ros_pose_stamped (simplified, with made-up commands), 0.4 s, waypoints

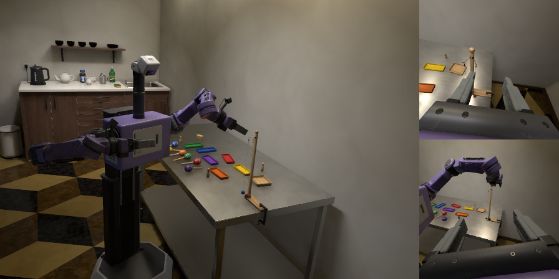R 466 -287 1243, 16 98 -7, 96 -14 26, 94. L 592 180 1246, 36 80 -49, 91 -41 0, 56. Base. Camera 1425 -1046 1669, -61 73 -31, 75 66 7
right_pose: {position: {x: 0.4664, y: -0.2866, z: 1.2430}, orientation: {x: -0.489, y: -0.544, z: -0.573, w: 0.369}}
right_gripper: {position: 0.0940}
left_pose: {position: {x: 0.5918, y: 0.1804, z: 1.2462}, orientation: {x: -0.725, y: -0.468, z: -0.425, w: 0.274}}
left_gripper: {position: 0.0564}
base: {forward: 0.0000, left: 0.0000, turn_left: 0.000}

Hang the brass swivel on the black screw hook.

finished: true
